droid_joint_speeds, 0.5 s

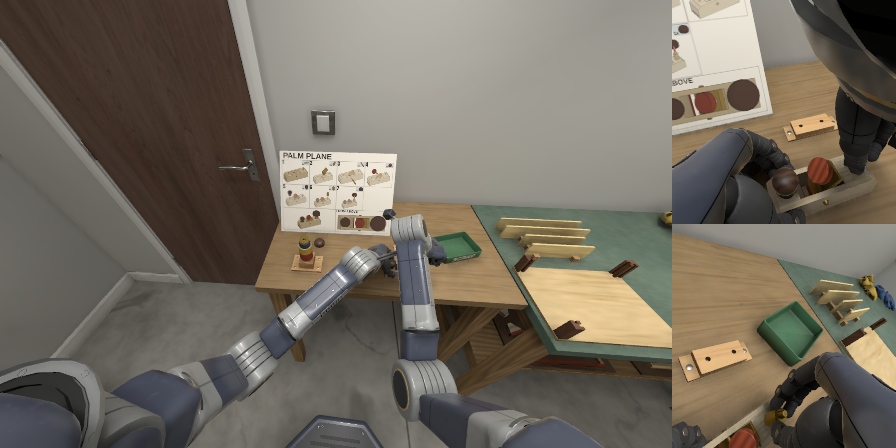R joints -24 36 17 80 -43 -94 54, 566 -204 60, 0 0 -100, 55 -83 0, 7, tips 12 36 123, 24 58 125, 6 59 124, -10 41 57, -22 41 52. L joints -10 33 -34 74 6 -55 61, 562 -122 28, 5 -53 -85, -100 -8 -1, 32, tips 15 -23 124, 24 -69 125, 6 -70 125, -10 -43 56, -22 -42 51. Torso joints 619. Base. Head 6 43. Camera 116 8 626, 72 8 -68, 11 -99 0

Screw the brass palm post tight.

[0.12, -0.18, -0.02, 0.27, 0.43, 0.25, -0.75, 0.83, -0.011, -0.022, 0.005, 0.003, 0.018, 0.004, 0.001, 0.016, 0.004, 0.000, -0.001, 0.002, -0.001, 0.000, 0.002, 0.00, 0.00, 0.00, 0.00, 0.00, 0.00, 0.00, 0.82, 0.000, 0.000, 0.000, 0.000, 0.000, 0.000, 0.000, 0.000, 0.000, 0.000, 0.000, 0.000, 0.000, 0.000, 0.000, 0.000, 0.000, 0.000, 0.000, 0.00, 0.00]
